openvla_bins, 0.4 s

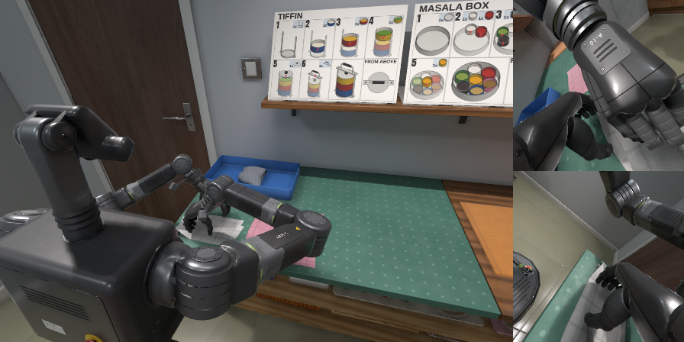R -202 213 967, 6 83 55, -95 -11 28, 60, tips 15 9 124, 21 85 126, 4 85 126, -12 85 122, -27 87 109. L -160 158 1043, 7 83 55, -95 -11 28, 65, tips 15 -7 124, 21 -87 125, 4 -87 125, -13 -87 122, -27 -89 109. Base. Camera 1509, -7 -83 -55

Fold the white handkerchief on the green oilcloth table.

129 140 133 129 129 127 160 128 128 128 128 128 128 128 128 128 128 128 128 128 128 128 129 139 134 129 127 126 172 128 128 128 128 128 128 128 128 128 128 128 128 128 128 128 128 128 128
